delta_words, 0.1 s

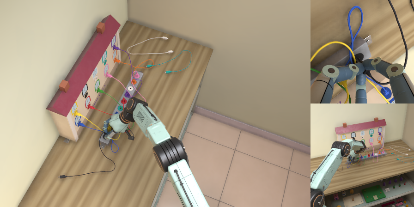R -162 1564 714, -57 81 -15, -79 -59 -18, 2, tips 0 -4 142, 11 3 144, -11 3 144. Base. Camera 2420, 4 87 49, 100 -4 0

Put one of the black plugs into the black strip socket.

R down 4 open 22t500519487i469485474m531485474 B500500500
